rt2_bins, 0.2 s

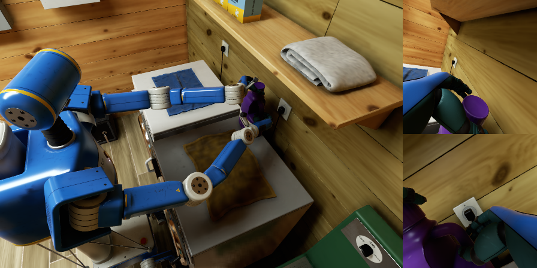R 856 44 162, 43 85 -29, 89 -45 0, 20, tips 15 30 124, 21 65 125, 4 65 125. L 854 114 282, 87 -5 -50, -6 -100 -1, 75, tips 13 -2 125, 20 -93 126, 4 -92 126. Base. Camera 280 -596 942, 25 61 -75, 92 -38 -1

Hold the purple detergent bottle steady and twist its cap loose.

0 128 128 128 128 128 128 241 128 128 128 128 128 128 128 128 128 128 128 128 126 127 87 7 128 128 128 128 131 129 128 130 128 128 128 128
